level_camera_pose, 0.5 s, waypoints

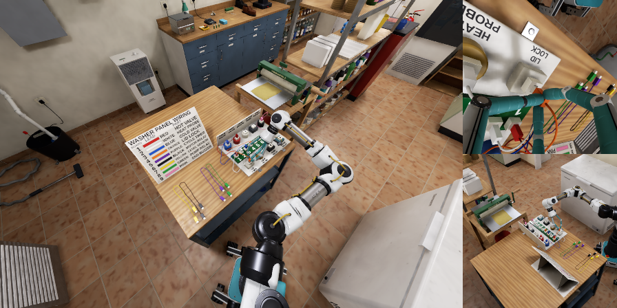R 121 822 517, -49 79 -37, -57 -61 -55, 5, tips 0 -1 197, 10 5 199, -13 5 199. Base. Head -71 56. Camera 902, 0 83 56, 100 0 0
R530705379451579463443439445005t500500500i500500500m500500500 B500500500 E500500

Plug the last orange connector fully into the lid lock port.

R529705379453580464442441444004t500509496i481489492m519492493
